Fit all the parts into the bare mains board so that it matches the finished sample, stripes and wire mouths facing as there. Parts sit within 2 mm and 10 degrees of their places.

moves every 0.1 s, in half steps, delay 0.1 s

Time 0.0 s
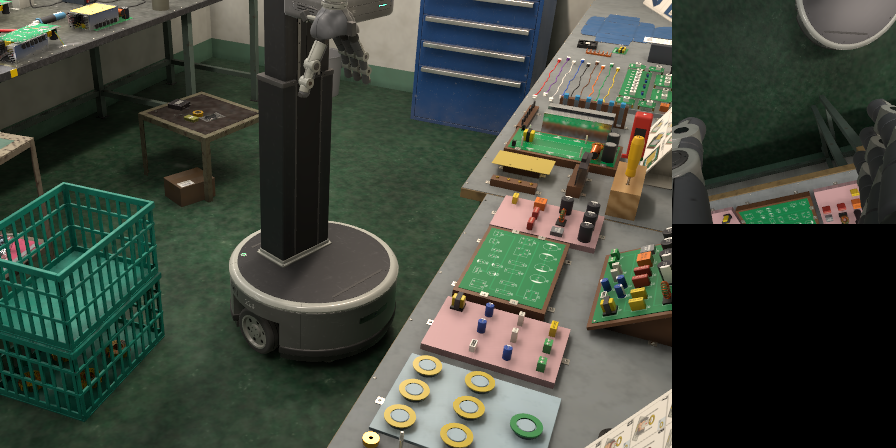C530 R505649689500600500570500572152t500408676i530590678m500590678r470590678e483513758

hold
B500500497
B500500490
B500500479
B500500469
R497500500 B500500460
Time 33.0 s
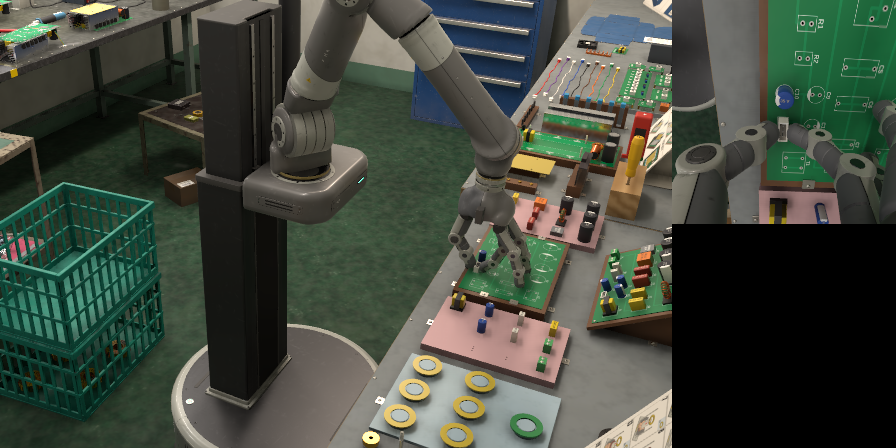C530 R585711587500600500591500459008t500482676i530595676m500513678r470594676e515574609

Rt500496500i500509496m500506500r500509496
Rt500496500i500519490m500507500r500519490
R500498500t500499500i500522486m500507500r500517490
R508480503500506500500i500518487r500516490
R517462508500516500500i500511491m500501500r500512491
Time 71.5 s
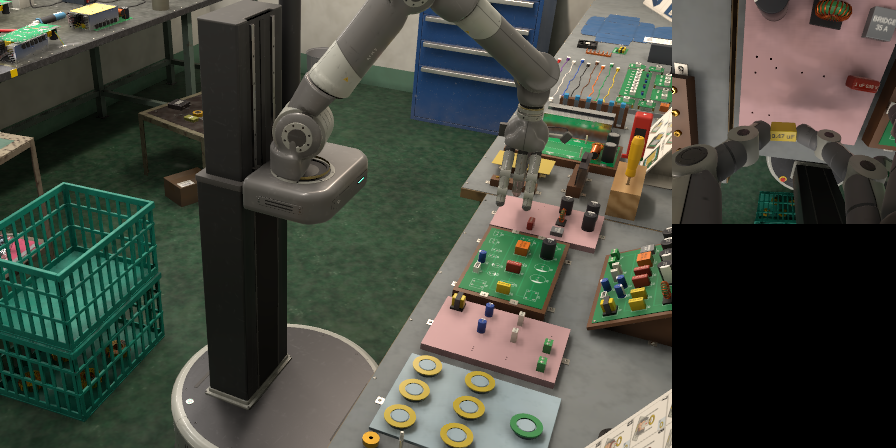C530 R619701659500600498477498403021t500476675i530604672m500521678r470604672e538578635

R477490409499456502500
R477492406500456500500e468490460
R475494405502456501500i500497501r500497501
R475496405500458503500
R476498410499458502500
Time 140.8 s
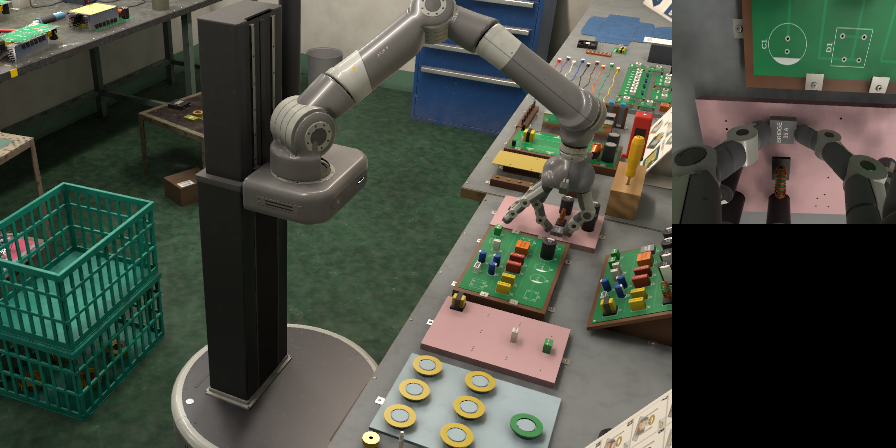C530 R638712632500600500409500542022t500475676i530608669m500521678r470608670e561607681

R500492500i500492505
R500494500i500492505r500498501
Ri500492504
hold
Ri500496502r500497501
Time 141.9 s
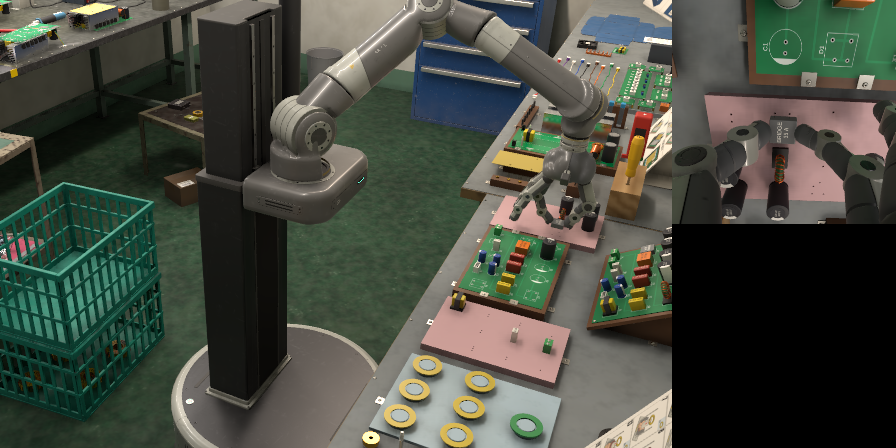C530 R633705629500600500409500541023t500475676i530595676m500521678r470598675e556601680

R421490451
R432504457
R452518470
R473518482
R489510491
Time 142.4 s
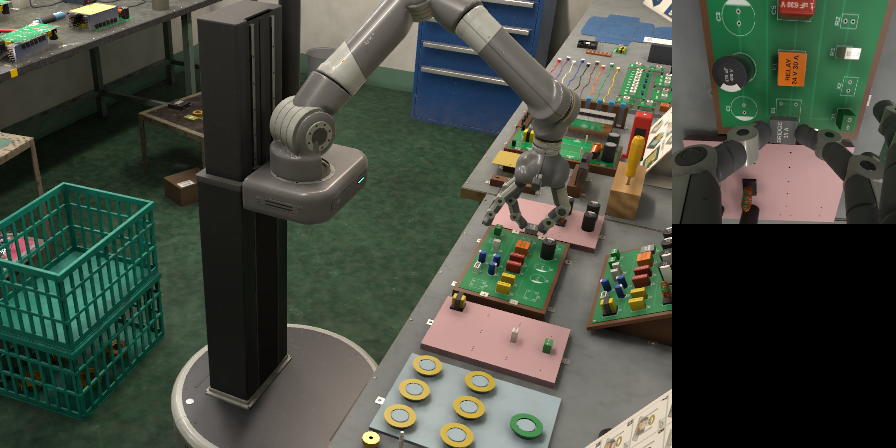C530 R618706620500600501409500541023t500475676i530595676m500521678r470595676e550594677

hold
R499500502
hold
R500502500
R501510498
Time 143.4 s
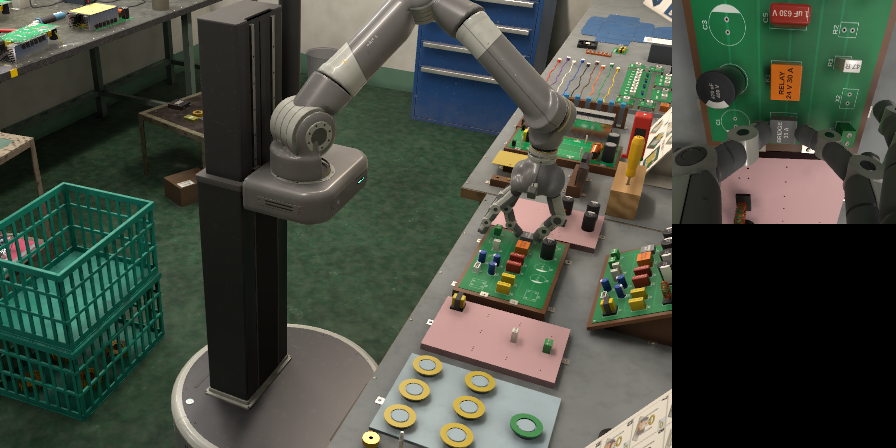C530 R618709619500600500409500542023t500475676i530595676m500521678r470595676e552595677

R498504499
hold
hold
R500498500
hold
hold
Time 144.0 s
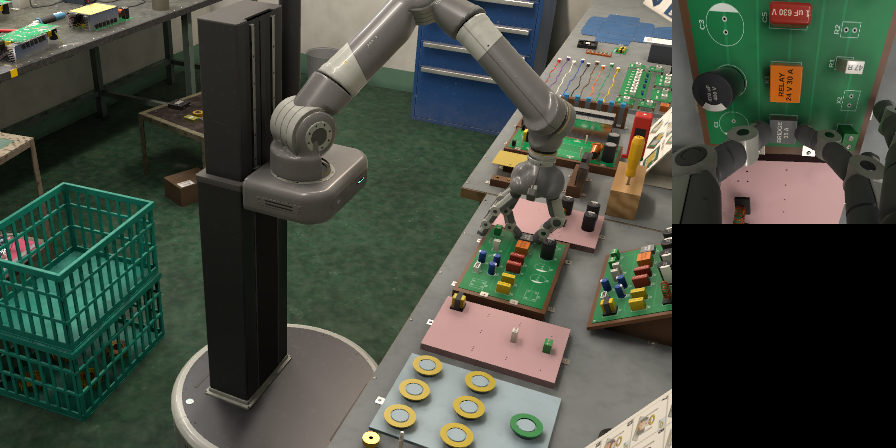C530 R617710619500600500409500542023t500475676i530595676m500521678r470595676e552595677

hold
R500498500
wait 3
R500502500t500504499m500495499
Rt500501500m500499500
Rt500498500m500501500
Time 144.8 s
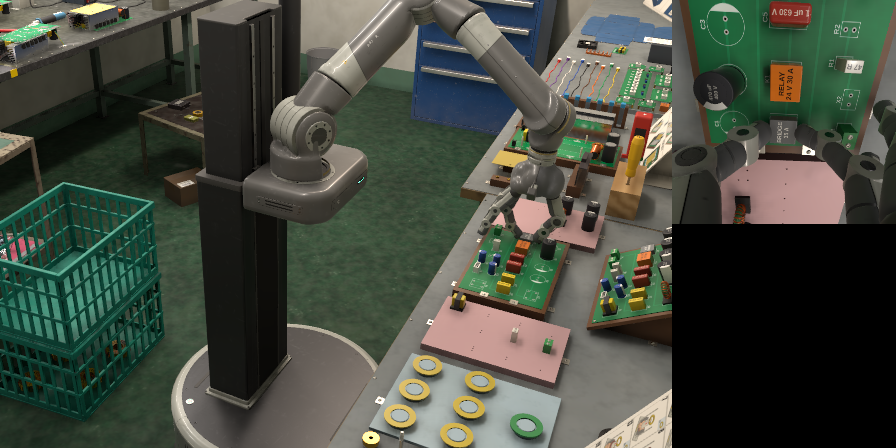C530 R618710619500600500409500542023t500475676i530595676m500522678r470595676e552595677

Rt500497500m500502500
Rt500496500m500503500
Rt500496500m500504500
Rt500498500i500512494m500504500r500512494
R500498500500498500500t500499500i500517491r500517491
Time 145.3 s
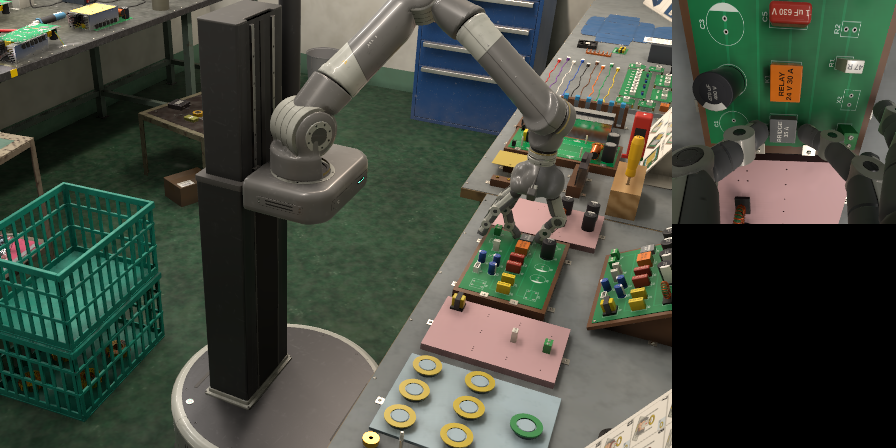C530 R618710619500600500409500542032t500471676i530595676m500526678r470596676e552595677

R505482506500494500500i500520487r500517490
R517464518500490500500i500515490r500516489
R534460541500478500500i500513490r500513490
R552466563500464500500
R562472573500458500500i500504496r500504496
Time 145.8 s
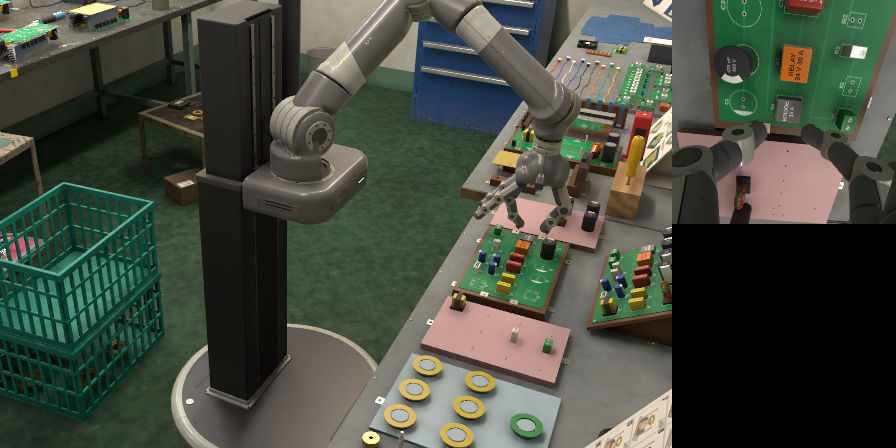C530 R623703626500600500404500529034t500470676i530622660m500528678r470622660e550593678

R564476575502458501500i500502498r500503497
R564482575502458501500r500504496
R565488576500456500500
R565492576500456500500
R560498572500458500500r500503497
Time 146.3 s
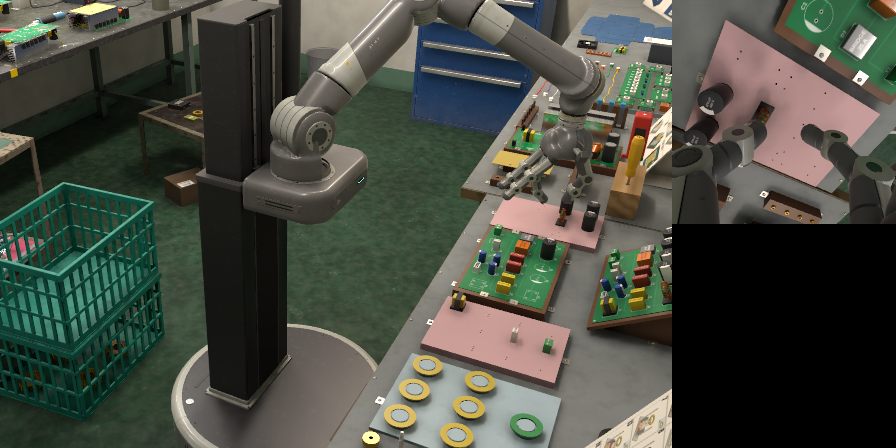C530 R643697649498600500402498483034t500470676i530624657m500528678r470621660e554599680

R547512554501468498500
R532520537501478498500
R517514518r500503497
R504504505501498498500
Rr500503497
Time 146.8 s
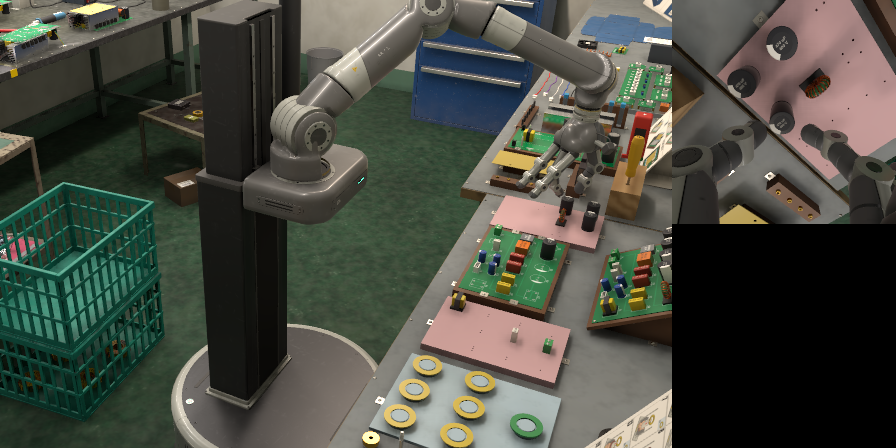C530 R650700658498600499406498465034t500470676i530624657m500528678r470619662e559604680

Rr500503497
R501502498t500497500m500502500r500503497
R501510498r500507494
R498520499t500498500
R500526500r500507493
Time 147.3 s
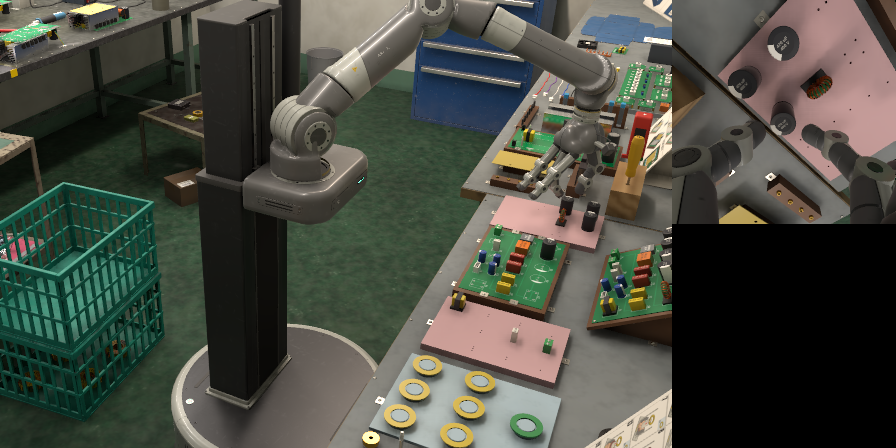C530 R650702658499600500406499465038t500468676i530624657m500529679r470620661e559605680

R500526500r500503497
R498520499r500502498
R498512499r500503498
R500506500r500504496
Rr500502498
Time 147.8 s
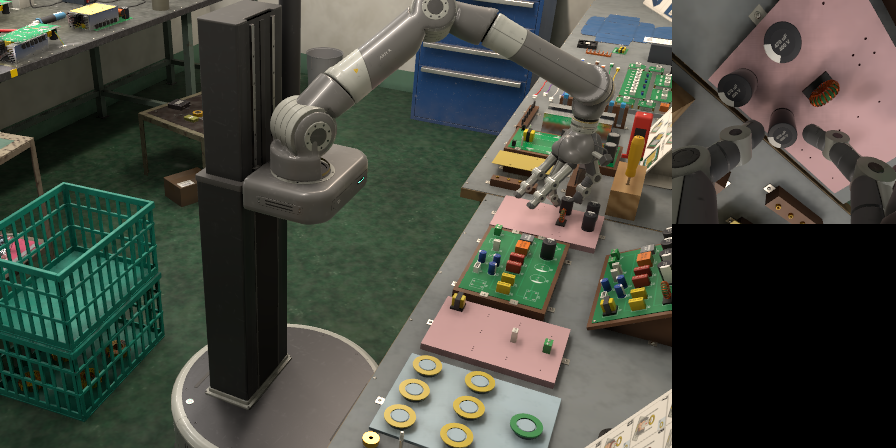C530 R650707658499600500406499465038t500468676i530624657m500529679r470623658e560606681

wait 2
Rt500506500m500494500
hold
Rt500506500m500494500
Rt500506500m500494500
Rt500501500m500498500
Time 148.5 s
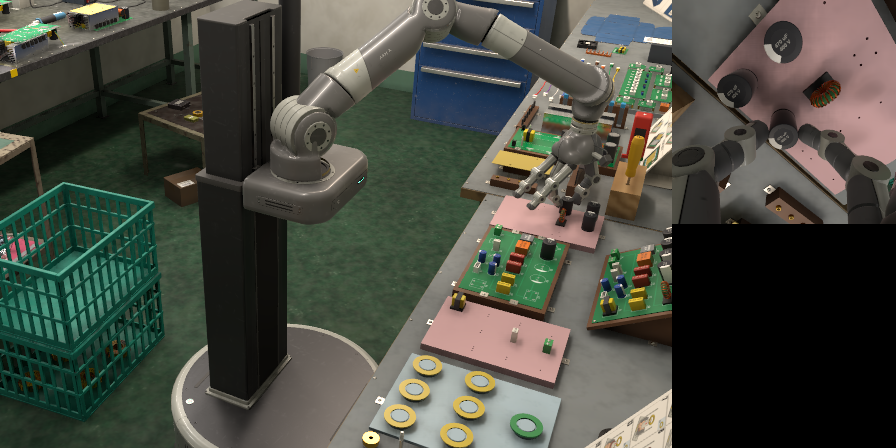C530 R650707658499600500406499465027t500474677i530624657m500524679r470625657e560606681

Rt500503499i500499501m500494498r500498502
Rt500506498i500493506m500490496r500493506
Rr500493506
R500488500t500507498i500492506m500490497r500492506
R500468500i500492506r500492506
R495452491500488500500i500492506r500492506
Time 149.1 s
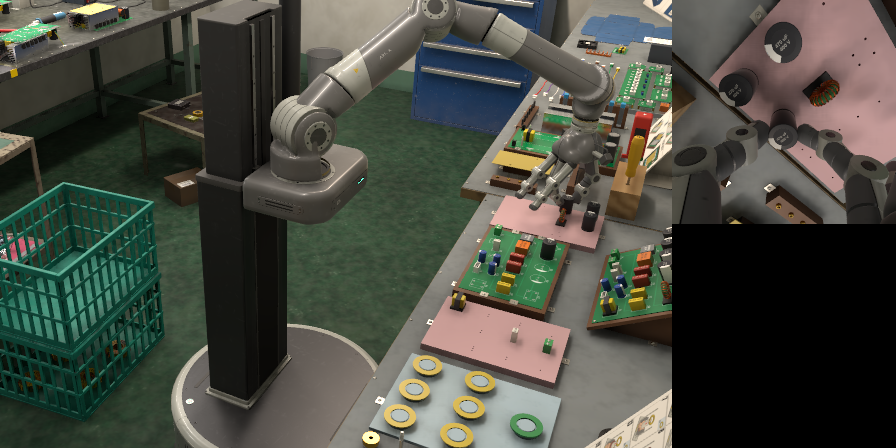C530 R650703658499600500407499464025t500474676i530614666m500522678r470614666e560605681

R487448475500466500500i500492505r500492505
R482456461500450500500i500492505r500492505
R480470457500442500500i500492505r500492505
R480480454500438500500i500492505r500492505
R478484453502438501500i500493504r500493504
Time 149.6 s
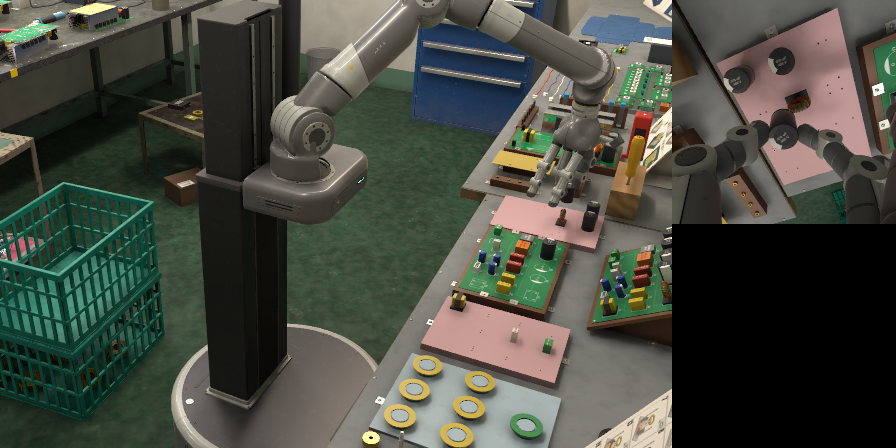C530 R646694648500600499432499426025t500474676i530603673m500522678r470603673e555595672

R478486453502438501500
R480490454500438500500
R480492454499438502500
R478492453499438502500i500499500r500498501
R478492453500440500500
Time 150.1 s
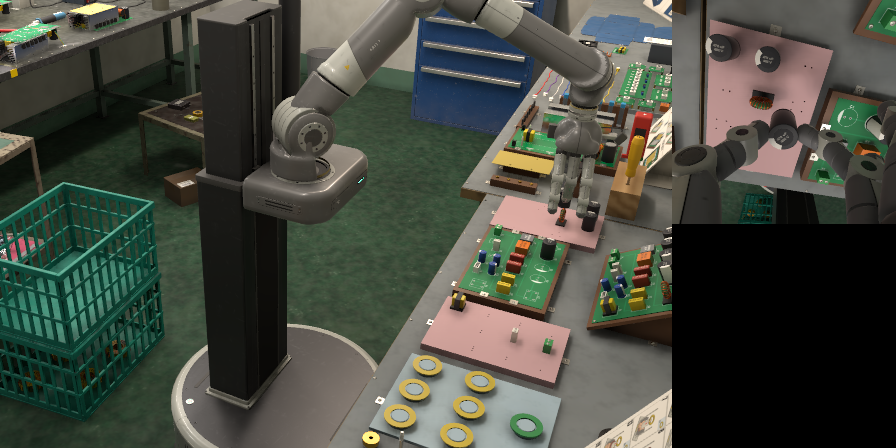C530 R639691634500600499493499400025t500474676i530598675m500522678r470598675e551588661

R478492453500440500500i500498500
R479494456500438500500i500497501
R480496454500438500500
R477496454502438501500
R480496454502438501500
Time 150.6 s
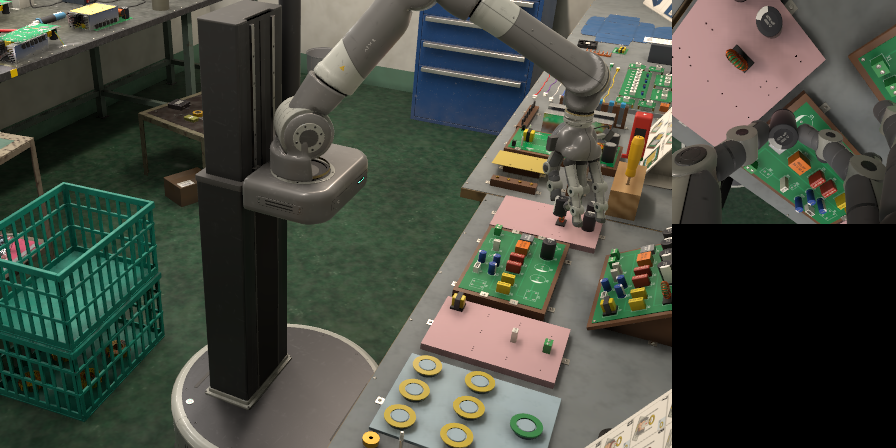C530 R634690622501600499546499411025t500474676i530595676m500522678r470597676e547583650

R480498454500438500500
R480500454500438500500
R477500454500438500500
R477502454499438502500
R479502456500438500500
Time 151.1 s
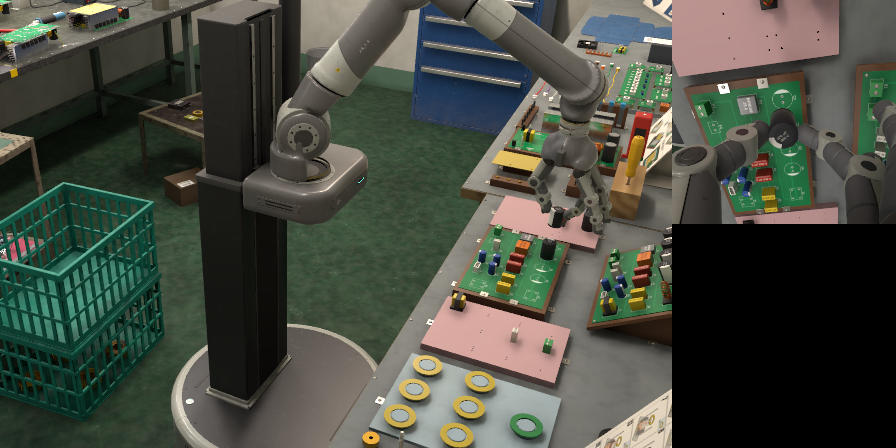C530 R628690609501600500588499453025t500474676i530595676m500522678r470597676e543581641

R480504454500440500500
R478506453500440500500
R479508456500438500500
R479512456500438500500
R479522456500440500500
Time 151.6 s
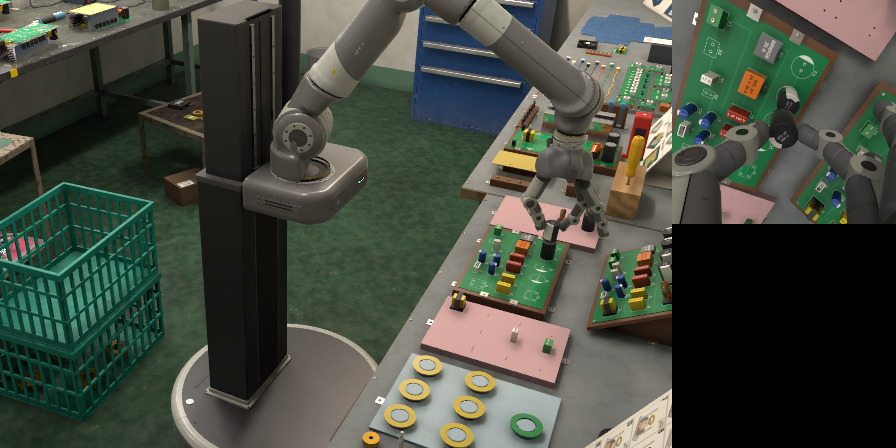C530 R623692597501600500599499512025t500474676i530595676m500522678r470597676e541580632

R484534465500454500500
R492546481500476500500e516512489
R496540495500492500500
hold
R498502499498500499500
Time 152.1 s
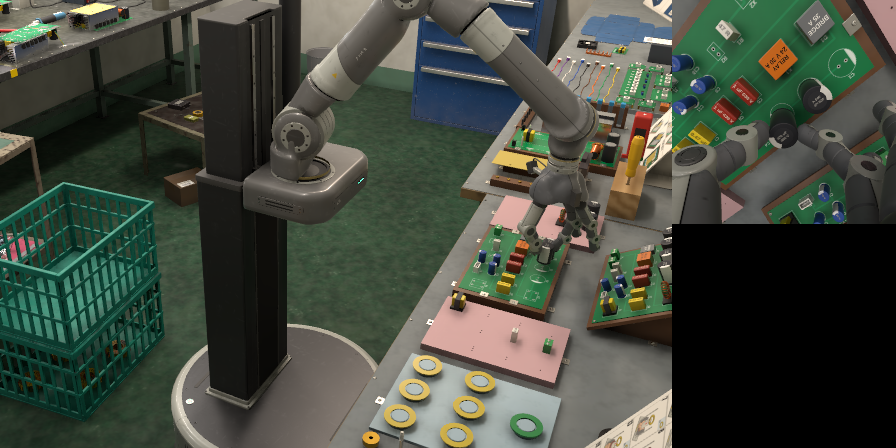C530 R620701592501600501594499534025t500474676i530595676m500522678r470597676e543582628

hold
hold
R500504500
R501510498
R501512498
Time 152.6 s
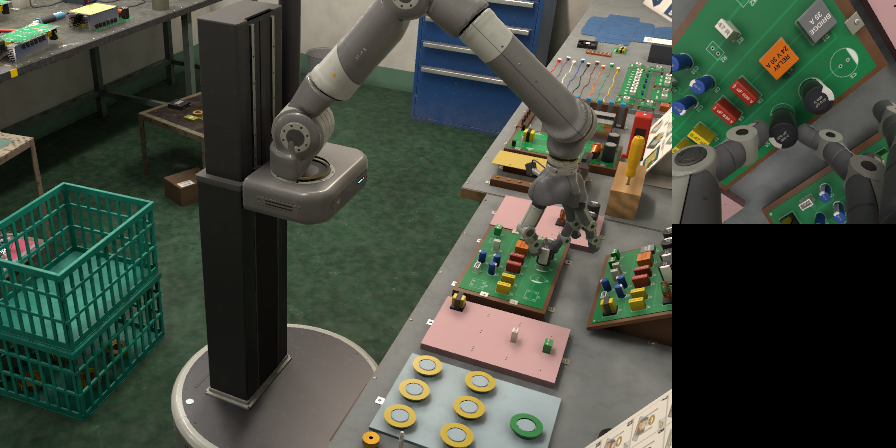C530 R620703592501600500594499534025t500474676i530595676m500522678r470597676e544582628

R500510500
R499510502
R500508500
hold
R500500500
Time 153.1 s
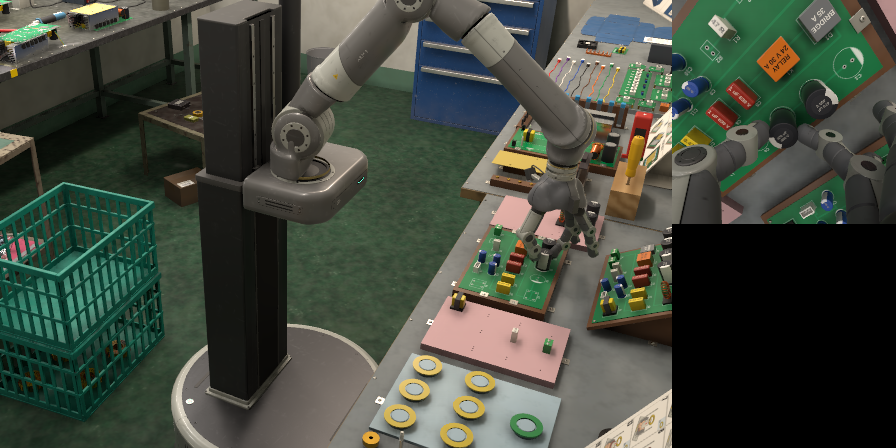C530 R620705591501600500594499534025t500474676i530595676m500522678r470597676e545583628

hold
R500500500500498500500
hold
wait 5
R500502500
hold
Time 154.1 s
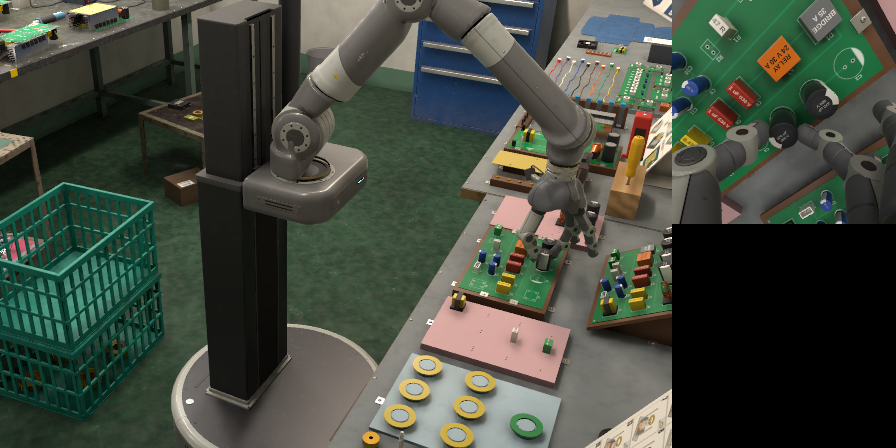C530 R620705591501600500594499535025t500474676i530595676m500522678r470597676e545583628

hold
R500502500t500506498m500493498
R500504500t500502499m500498499
Rt500499500m500501500
Rt500498500m500502500
Rt500496500m500503500
Rt500495500m500504500
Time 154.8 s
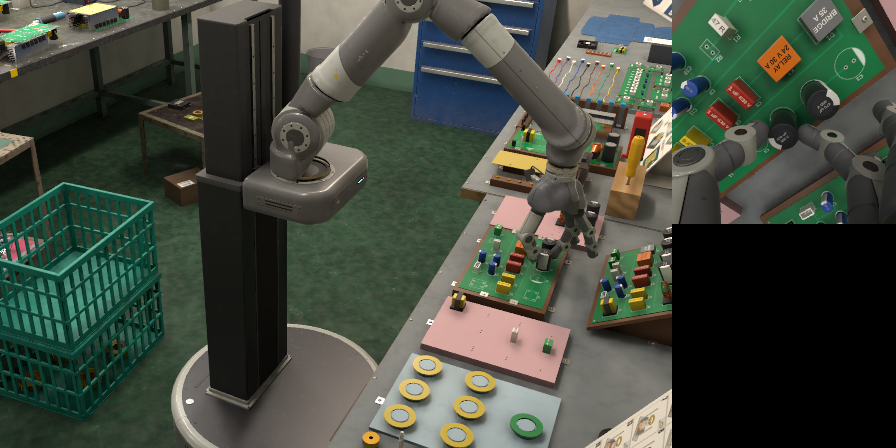C530 R620706591501600500594499535030t500472676i530595676m500525678r470597676e545583628

Ri500514492m500505500r500513492
R500496500t500498500i500517491m500503500r500517490
R500478497i500517490r500516490
R496462489500498500500i500514490r500515489
R483464464500486500500i500513490r500511491
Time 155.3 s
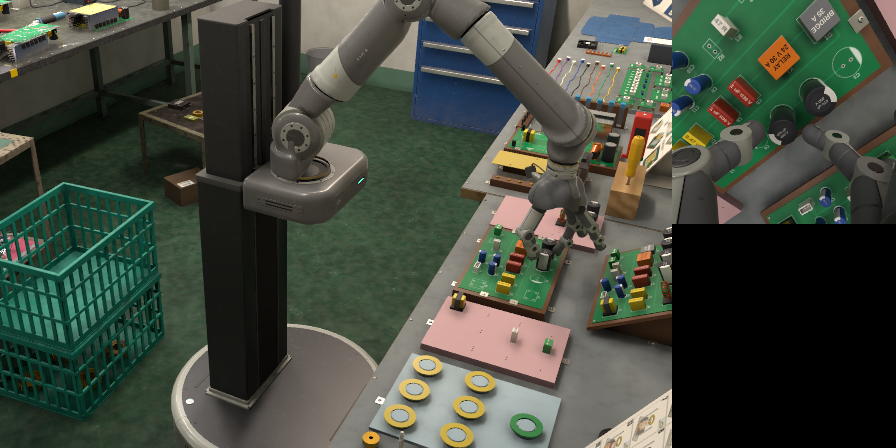C530 R620701591501600500594499535037t500468676i530614665m500529678r470616664e543582628

R469476435500476500500r500508493
R463484418503470500500i500506495
R459490413503468500500r500502498
R459498413500468500500
R459500413500468500500
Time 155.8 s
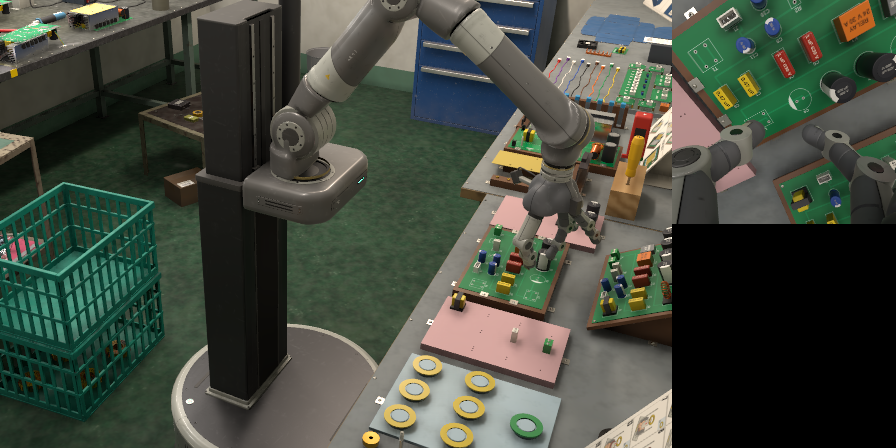C530 R610697569502600502580498560037t500468676i530624657m500529678r470624657e538581618

R459502413501468498500
R461504414501468498500
R461508414501468498500
R461510414501468498500
R459514415500470500500
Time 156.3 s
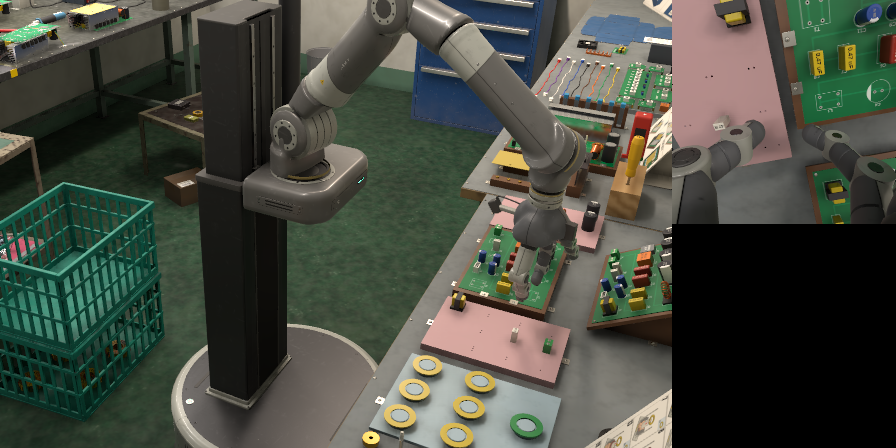C530 R598699542502600504554495584037t500468676i530624657m500529678r470624657e535585604

R463520421498472499500
R473526441498478499500
R482526461500486500500e506518479
R491516483e508510493
Re502502501
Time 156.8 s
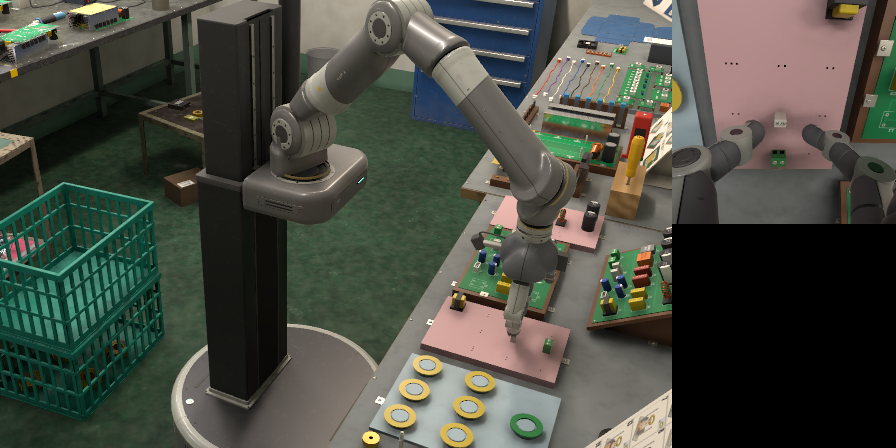C530 R593705531502600505541495591037t500468676i530624657m500529678r470624657e535591595

R500498500497500500500
hold
R500502500t500505500m500495500
R500506500t500506500m500494500
R500508500500498500500t500506500
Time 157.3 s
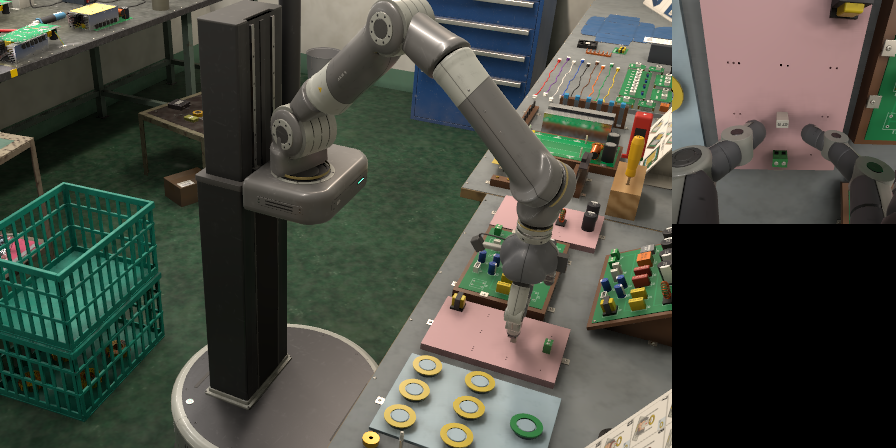C530 R593705530502600504541496591031t500472676i530624657m500525678r470624657e535591595

R500510500t500504499i500499501m500495499r500499501
R500512500t500501500i500501500m500499500r500501500
R500518500t500501500
R500522500
R500518500
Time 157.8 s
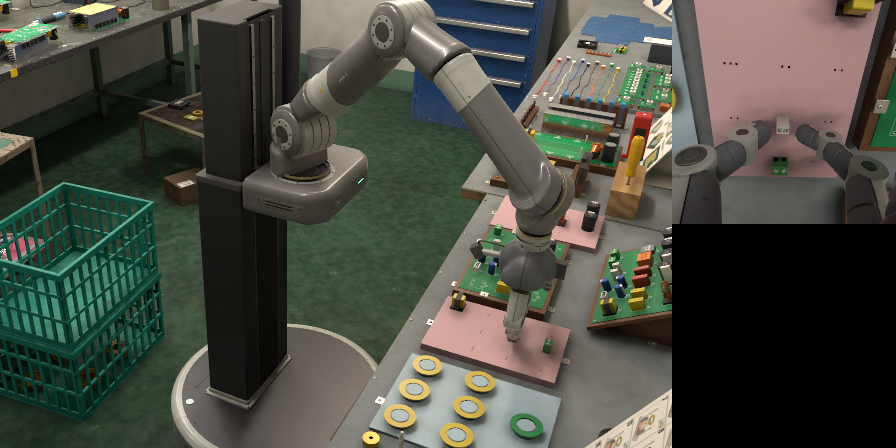C530 R593709530501600504540496591024t500475676i530625656m500522678r470625656e536592594

R500512500
hold
hold
hold
Rt500505500m500495500
hold
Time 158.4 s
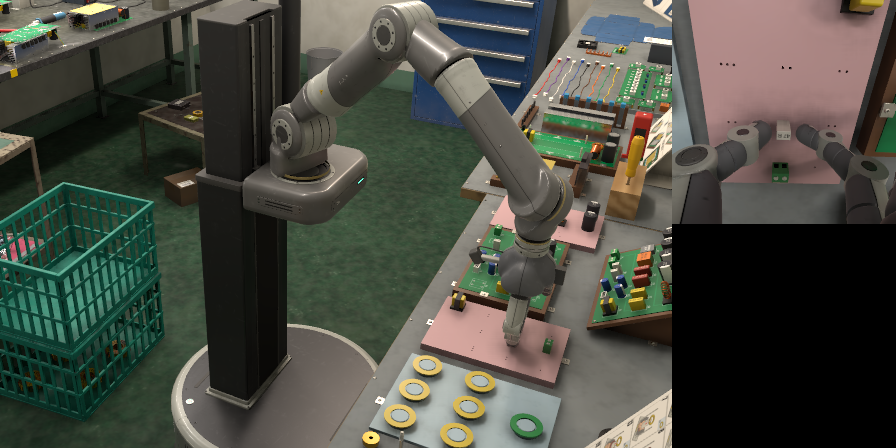C530 R593711530501600504540496591022t500476676i530625656m500522678r470625656e536593594

Rt500505500m500494500
Rt500505500m500494500
Rt500505500m500495500
Rt500501500m500499500
Rt500503498i500498502m500494497r500498502
